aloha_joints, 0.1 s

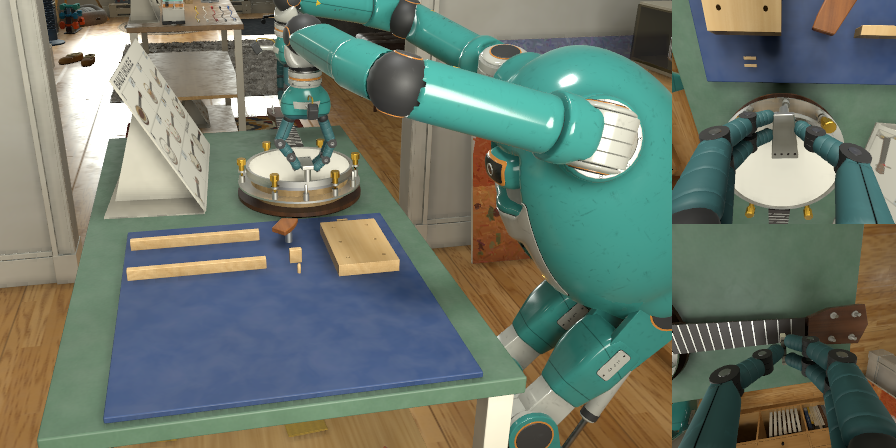R joints 113 91 -69 84 -84 101 -74, 542 -452 128, 4 -9 -99, 5 -99 10, 0, tips 0 -9 144, 12 8 146, -12 8 146. L joints 132 35 -79 78 -74 93 75, 522 -38 108, 0 0 -100, 100 6 0, 20, tips 0 19 145, 12 -18 146, -12 -18 146. Torso joints 361. Base. Camera 601 1279 568, -9 -91 -41, -99 10 0
[2.309, 0.610, -1.385, 1.354, -1.290, 1.624, 1.318, 0.16, 0.000, 0.019, 0.145, 0.012, -0.018, 0.146, -0.012, -0.018, 0.146, 1.976, 1.589, -1.210, 1.461, -1.470, 1.763, -1.284, 0.00, 0.000, -0.009, 0.144, 0.012, 0.008, 0.146, -0.012, 0.008, 0.146, 0.361, 0.000, 0.000, 0.000]

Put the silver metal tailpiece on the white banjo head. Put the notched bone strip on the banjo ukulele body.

[2.309, 0.610, -1.384, 1.354, -1.290, 1.624, 1.317, 0.05, 0.000, 0.006, 0.140, 0.012, -0.007, 0.143, -0.012, -0.007, 0.142, 1.960, 1.562, -1.223, 1.325, -1.514, 1.784, -1.407, 0.00, 0.000, 0.005, 0.138, 0.012, -0.001, 0.142, -0.012, -0.002, 0.142, 0.361, 0.000, 0.000, 0.000]
